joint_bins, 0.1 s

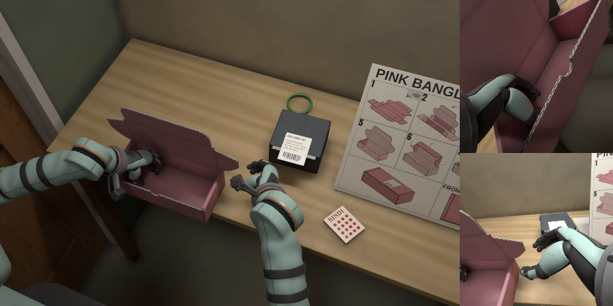R joints 26 34 -6 118 67 -83 92, 528 -169 895, 13 75 -65, 95 -28 -14, 44, tips 13 11 104, 17 67 105, 3 68 105. L joints 43 31 -41 110 51 -94 67, 498 66 794, 1 0 -100, -93 37 -1, 30, tips 13 -21 103, 17 -63 105, 4 -62 105. Torso joints 201. Base. Camera 70 -379 1743, 49 26 -83, 40 -92 -5

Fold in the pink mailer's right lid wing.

131 130 130 116 145 137 103 138 128 128 128 128 128 128 128 128 128 128 128 128 128 128 128 128 107 128 128 128 128 128 128 128 128 128 128 128 128 128
